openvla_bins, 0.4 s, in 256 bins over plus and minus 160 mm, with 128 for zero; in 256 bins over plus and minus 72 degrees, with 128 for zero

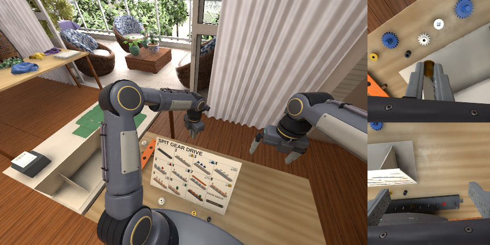R 312 117 502, 0 71 71, 94 25 -25, 110. L 49 67 753, 0 70 71, 55 59 -59, 13. Base. Camera 1597, 0 -71 -71

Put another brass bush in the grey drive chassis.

128 128 128 128 128 128 255 125 132 55 128 128 128 0 128 128 128
